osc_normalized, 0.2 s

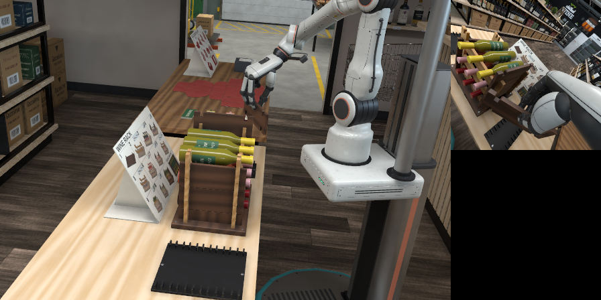R 313 -300 318, 4 -1 -100, 99 14 4, 5, tips 21 52 176, 33 79 178, 7 79 177, -15 60 80, -31 59 73. Base. Camera 796 1380 897, -20 -89 -41, -98 19 6

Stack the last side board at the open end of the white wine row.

[0.078, 0.172, 0.290, 0.004, 0.006, 0.233, 1.00, 0.000, 0.000, 0.000, 0.000, 0.000, 0.000, 0.000, 0.000, 0.000, 0.000, 0.000, 0.000, 0.000, 0.000, 0.000, 0.000, 0.000, 0.000]
